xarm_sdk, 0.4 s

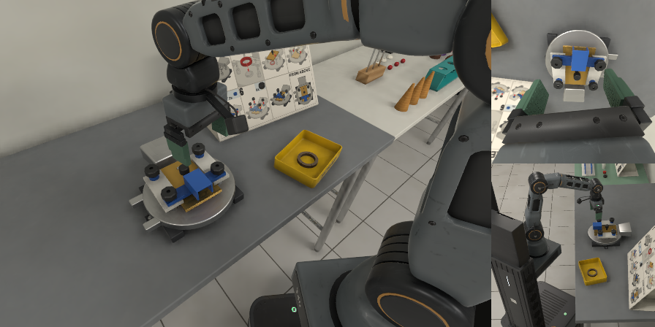R 354 -262 217, 1 0 -100, 67 74 0, 94. Base. Camera 311 108 529, -8 -70 -71, -100 9 2
arm.set_servo_cartesian([354.4, -262.3, 217.1, 179.8, 0.5, 137.9])
arm.set_gripper_position(850)
base.move(0.0, 0.0, 0.0)

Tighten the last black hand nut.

finish()
